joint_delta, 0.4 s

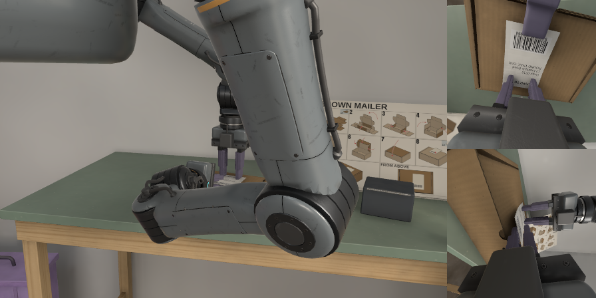R joints 25 13 -93 90 66 -33 -67, 468 62 101, 94 25 -24, 23 6 97, 12. L joints 91 7 -126 67 -57 14 -11, 566 89 96, 1 0 -100, -26 96 0, 34. Torso joints 619. Base. Camera -185 -451 376, 78 59 -23, 61 -79 2

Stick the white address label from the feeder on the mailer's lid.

R484510489528531509469500 L496499499497502500500501 B500500500
